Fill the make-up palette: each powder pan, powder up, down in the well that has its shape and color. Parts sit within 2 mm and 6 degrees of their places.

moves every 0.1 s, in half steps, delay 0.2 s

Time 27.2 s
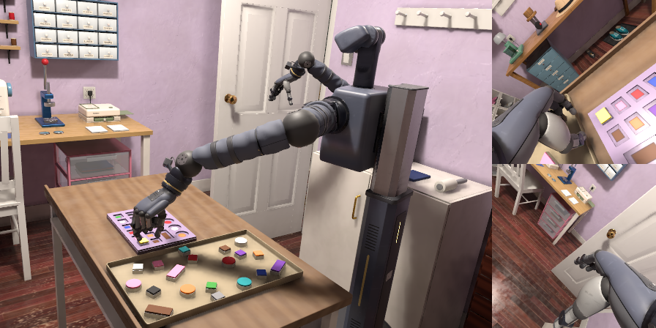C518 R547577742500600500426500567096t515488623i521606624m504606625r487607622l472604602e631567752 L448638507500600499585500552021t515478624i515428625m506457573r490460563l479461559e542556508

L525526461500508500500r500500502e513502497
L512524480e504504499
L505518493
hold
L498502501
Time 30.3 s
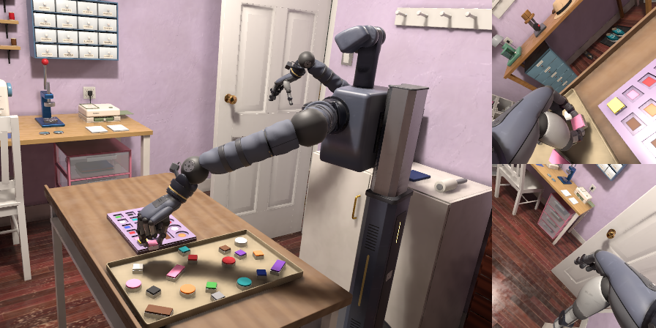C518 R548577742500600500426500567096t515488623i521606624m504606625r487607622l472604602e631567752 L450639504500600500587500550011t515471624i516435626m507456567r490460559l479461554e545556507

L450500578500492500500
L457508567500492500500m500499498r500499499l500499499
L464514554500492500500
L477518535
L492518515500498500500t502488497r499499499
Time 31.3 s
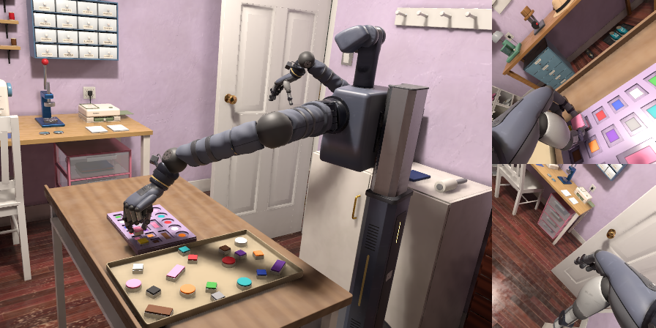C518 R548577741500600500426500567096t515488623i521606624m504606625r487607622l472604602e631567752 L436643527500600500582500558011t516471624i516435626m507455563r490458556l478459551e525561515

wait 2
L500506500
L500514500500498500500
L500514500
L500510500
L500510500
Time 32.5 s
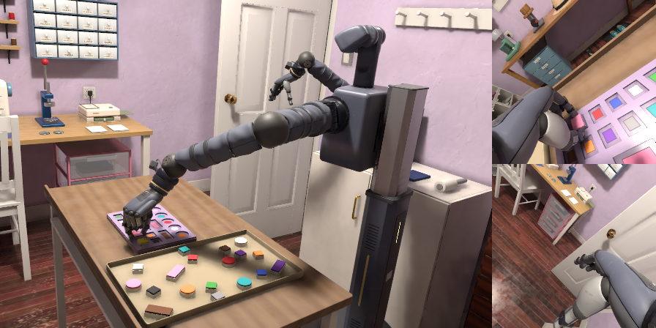C518 R548577742500600500426500567096t515488623i521606624m504606625r487607622l472604602e631567752 L435647527500600500581500559011t516471624i516435626m507455563r490458556l478459551e523561516

L500498500t500499500i500501500
Lt500501500i500498500
L500496500t500503500i500497500
L500492500t500504500i500497500
L500486500t500505500i500495500m500501503r500501502l500501502
L501474502t500503500m500500506r501503503l500501504
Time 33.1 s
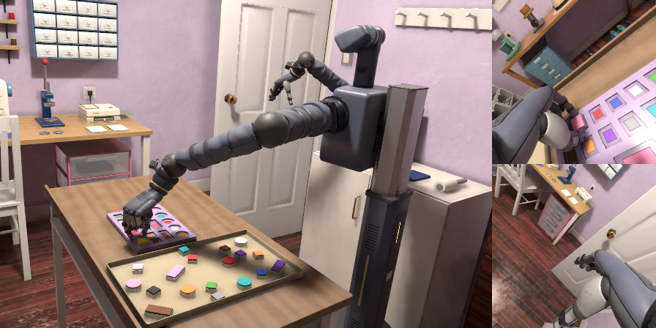C518 R547577742500600500426500567096t515488623i521606624m504606625r487607622l472604602e631567752 L435646527500600500581500559015t515474625i515433626m507455563r490458556l478459551e523561516

L506466498500502500500m500500506r500501506l500501503
L525466487500510500500m499500506r500500504l501501505e542494478
L549474475500518500500m499501505r500501503e565490469
L573482463500526500500r500500502l501501504e590480464
L589490454500532500500m500500502r500500502l500500502e602474467
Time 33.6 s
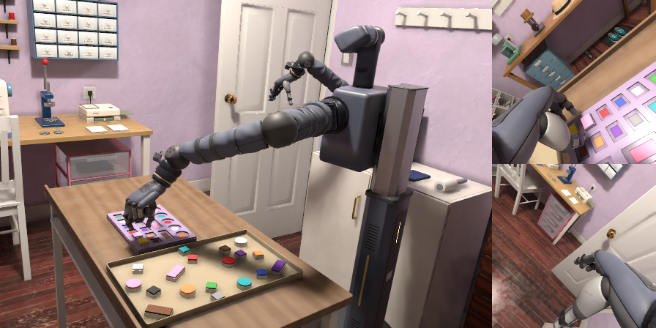C518 R547577742500600500426500567096t515488623i521606624m504606625r487607622l472604602e631567752 L439639525500600500584500554021t515478625i515428626m506456571r490460562l478460557e528560513

L597496450501534502500r500500502
L597502450503534500500m500500501r500500502
L597510450502534499500
L594516453500534500500r500499501
L576522463500530500500e533450509
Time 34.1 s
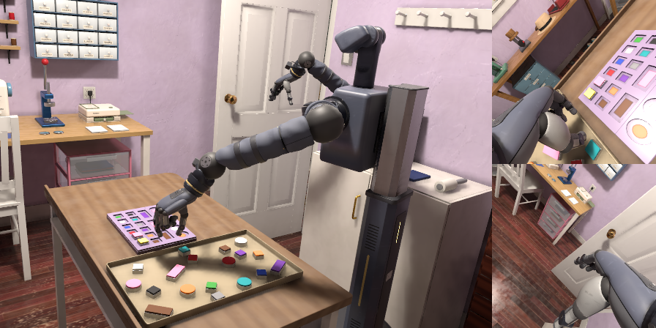C518 R548577741500600500426500567096t515488623i521606624m504606625r487607622l472604602e631567752 L463638512500600500596500527021t515478625i515428626m506457574r490460565l478461559e554552506

L552526472500522500500
L526524484
L507520496499504498500
hold
L500504500
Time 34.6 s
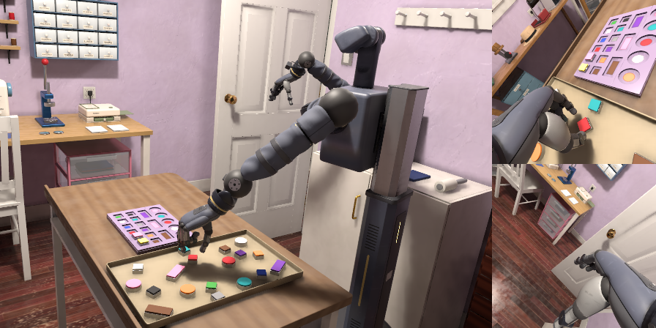C518 R547577742500600500426500567096t515488623i521606624m504606625r487607622l472604602e631567752 L478644505500600500600500508021t515478625i515428626m506457574r490460566l478461559e562542507

hold
hold
L500512500
L502524499
L502522499
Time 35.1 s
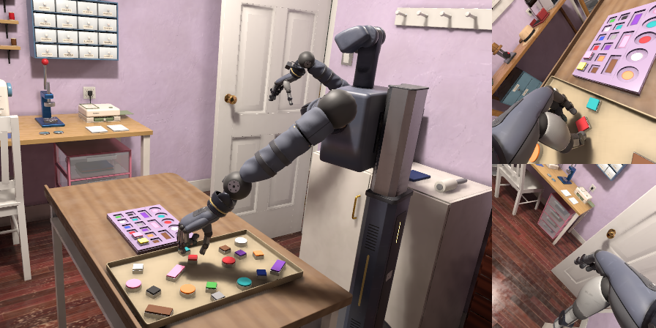C518 R548577742500600500426500567096t515488623i521606624m504606625r487607622l472604602e631567752 L478645505500600500600500508021t515478625i515428626m506457574r490460566l478461559e561543507

L500514500
hold
hold
hold
Lt500494500i500507500
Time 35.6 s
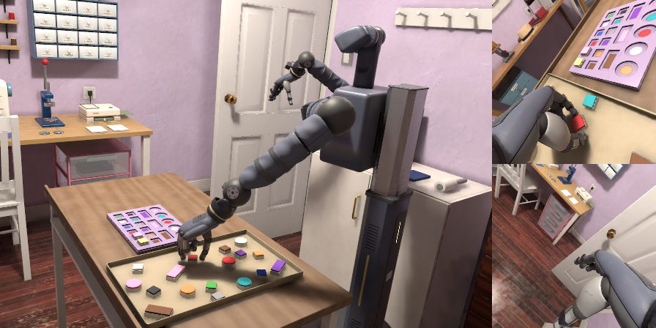C518 R547577742500600500426500567096t515488623i521606624m504606625r487607622l472604602e631567752 L478649505500600500600500508021t515478625i515428626m506457574r490460566l478461559e561547506

hold
Lt500494499i500508499
Lt500495499i500508499
Lt500498499i500505499
Lt500493499i501508498m500500499r500500499l501500499
Lt501489497i502511496m500500497r500500497l501500497
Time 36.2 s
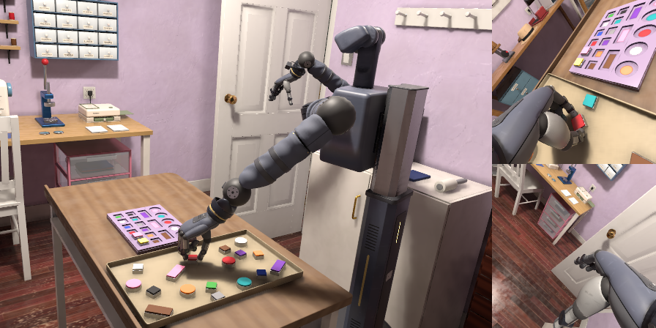C518 R547577742500600500426500567096t515488623i521606624m504606625r487607622l472604602e631567752 L478649504500600500600500508012t515473624i515435626m506457574r490460566l478461559e561547506

Lt501487497i502512497
L500492500t501487497m500500497r500500497
L500476500m500500497r500500497l500500498
L491464508501496502500i501512496m500500497l500500498e496468508
L473460520503490500500m500500497r500500497l500499498e506496501
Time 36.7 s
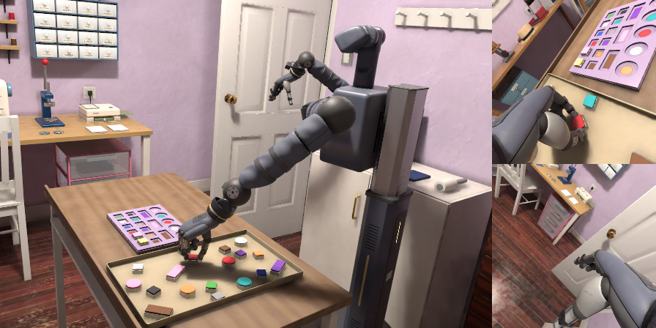C518 R547577741500600500426500567096t515488623i521606624m504606625r487607622l472604602e631567752 L478648504500600500600500508011t515472624i516436626m506457571r490460563l479460557e561546506

L449464532502482499500
L429472543500476500500t501488497m500500497r500499497l500499498
L415480551498474501500
L410486554498472501500m500500497l500499498
L410490554500472500500m500499498r500499498l500499498
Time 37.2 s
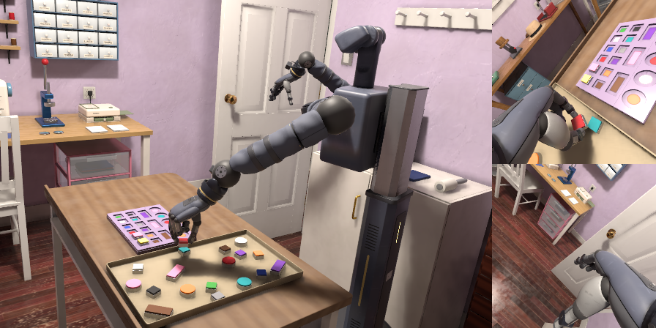C518 R548577742500600500426500567096t515488623i521606624m504606625r487607622l472604602e631567752 L468639511500600501598500520011t515472624i515436625m506457566r490460559l479459554e559548506

L411496556500472500500
L411500556500472500500
L411504556500474500500m500499499r499498499
L422512550498476501500
L438516541498480501500
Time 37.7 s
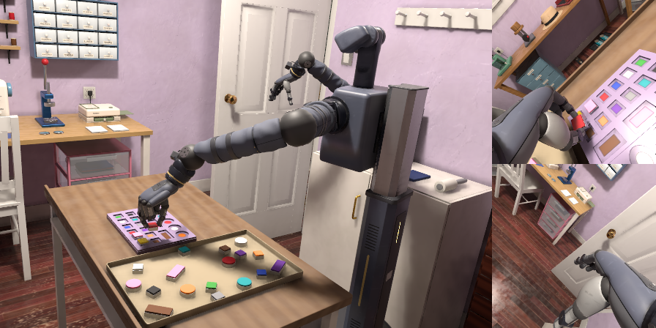C518 R548577742500600500426500567096t515488623i521606624m504606625r487607622l472604602e631567752 L444637526500600501590500545011t515472624i515436625m506456563r490458556l478458551e536558510

L461518525500486500500
L485518510
L498514501
L502508499
L500504500
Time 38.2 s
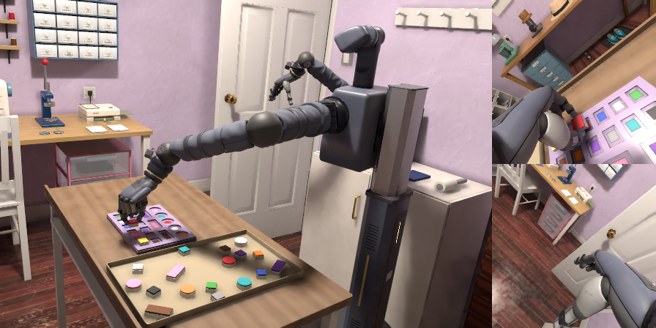C518 R547577742500600500426500567096t515488623i521606624m504606625r487607622l472604602e631567752 L430641535500600501581499558012t515472624i515436625m506455563r490457555l478458551e519562519

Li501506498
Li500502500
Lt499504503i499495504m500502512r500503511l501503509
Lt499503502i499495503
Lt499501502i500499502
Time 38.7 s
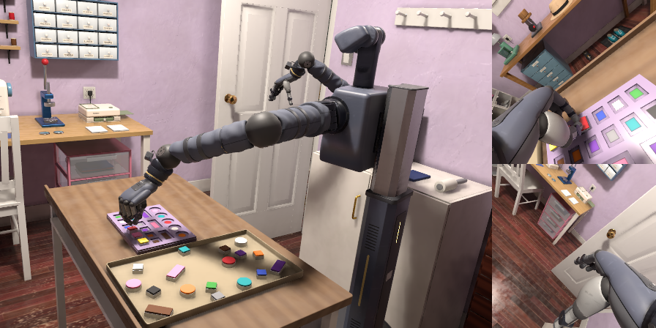C518 R547577742500600500426500567096t515488623i521606624m504606625r487607622l472604602e631567752 L430643535500600501582500558000t516461622i517447622m506455562r490457555l478458551e519562519

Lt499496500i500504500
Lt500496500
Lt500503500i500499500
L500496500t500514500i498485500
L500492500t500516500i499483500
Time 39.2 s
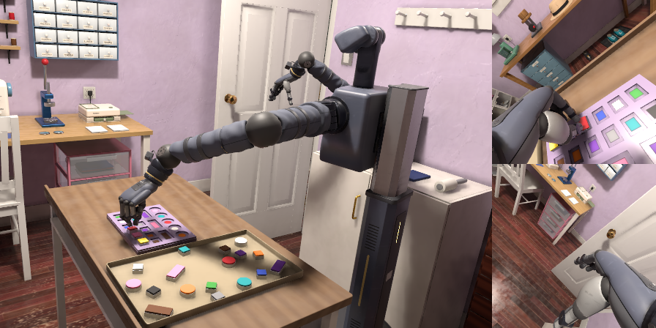C518 R547577742500600500426500567096t515488623i521606624m504606625r487607622l472604602e631567752 L430643535500600501582500558000t515461624i516446626m506457574r490460566l479461560e519562519

L501492502t500512500
Li500494500
hold
hold
hold
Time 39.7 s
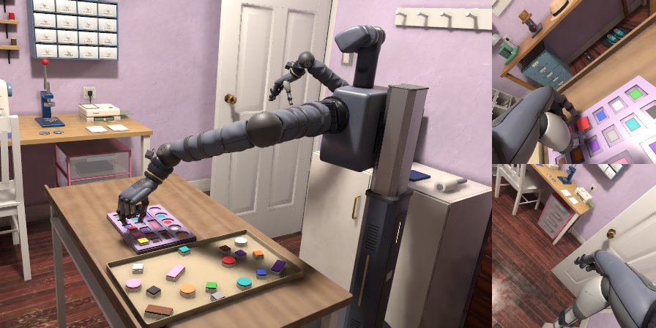C518 R547577742500600500426500567096t515488623i521606624m504606625r487607622l472604602e631567752 L430641535500600501582500558019t515477624i515430626m506457574r490460566l479461560e519562519

hold
L500502503485504494500
L498506507472508492500
L495508509470510492500
L498508507474508493500
L500512503485504494500
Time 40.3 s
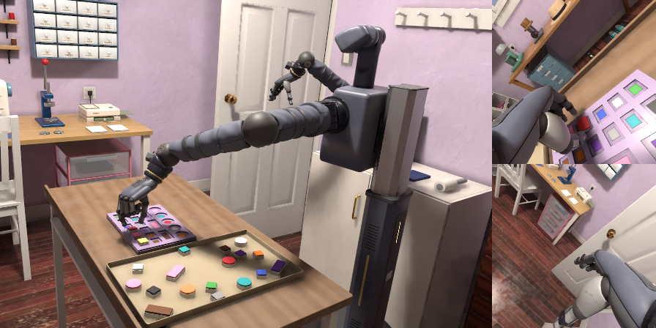C518 R548577742500600500426500567096t515488623i521606624m504606625r487607622l472604602e631567752 L430642535504599488584504554020t515478624i515429626m506457574r490460566l479461560e516563521

L500518500
L502516499
L500512500
hold
hold
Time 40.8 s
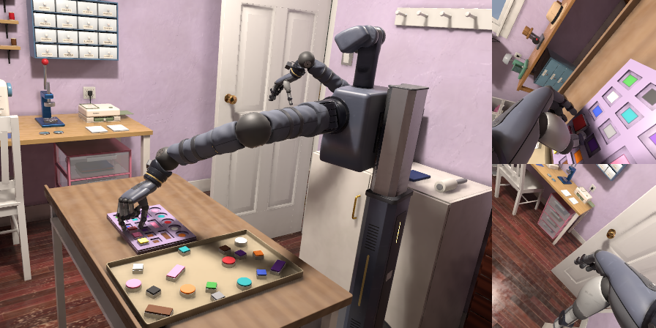C518 R547577741500600500426500567096t515488623i521606624m504606625r487607622l472604602e631567752 L430646536506597478586506551020t515478624i515429626m506457574r490460566l479461560e512564524

hold
Lt500495500i500506500
hold
Lt500495500i500506500
Lt500496500i500506500
Lt500501500i500502499
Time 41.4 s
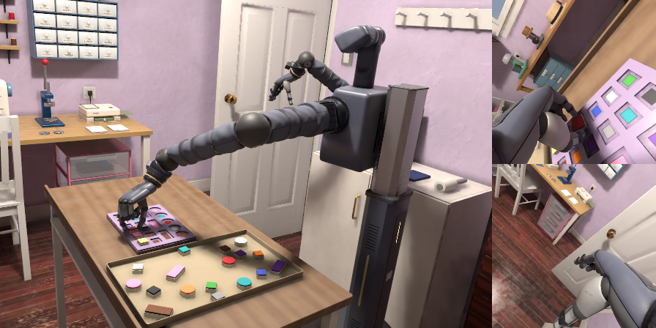C518 R547577742500600500426500567096t515488623i521606624m504606625r487607622l472604602e631567752 L429646536506597478586506551014t515474624i515434626m506457574r490460566l479461560e512564524

Lt500496499i500506498m500500499r500500499l500500499
Lt501492498i501509497m500500497r500500497l500500498
Lt501488497i502511497l501500497
L501498502m500500497r500500497
L501492502i502511497m500500497r500500497l501499497
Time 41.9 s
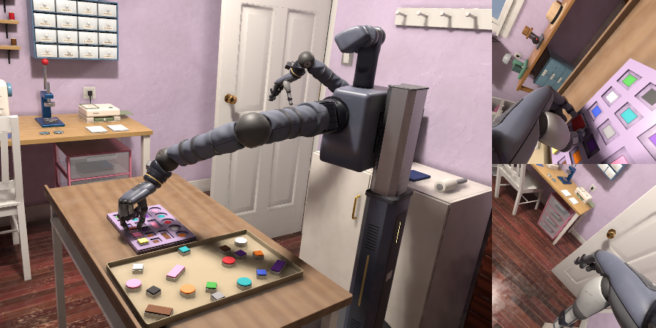C518 R547577742500600500426500567096t515488623i521606624m504606625r487607622l472604602e631567752 L429646535506597478586506552012t515473624i515436625m506457573r490460564l478461558e512564524

L502488499504498502500m500500497
L502490499511496504500m500500497r500500497l501500498
L502492496518496506500m500500497r500499497l500500498
L502492493524494506500
L502492493524492506500m500500497r500499497l500499498e525498479
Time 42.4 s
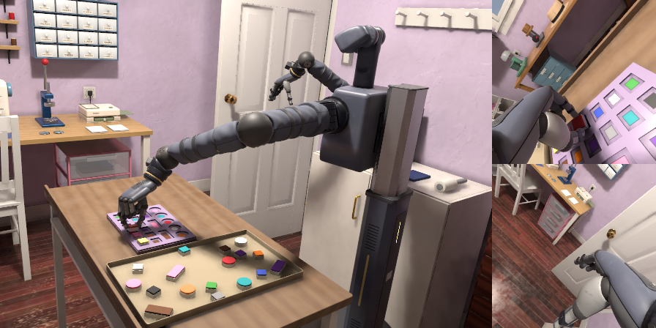C518 R547577742500600500426500567096t515488623i521606624m504606625r487607622l472604602e631567752 L430644536505599484584505553011t515472624i516436625m507457568r490460560l479461555e513564523

L502492496518494506500
L502496499511496504500
Lm500499498r500499499l500499499
L500500500501500502500
hold
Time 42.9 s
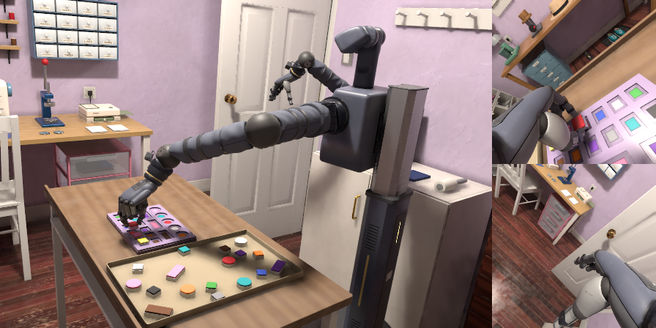C518 R548577742500600500426500567096t515488623i521606624m504606625r487607622l472604602e631567752 L430643535500600500581500558011t515472624i516436625m507456564r490459557l479459552e518563519

Lm500499499r500499499l500499499
L500504500
L499510498
L497514497
L499512498
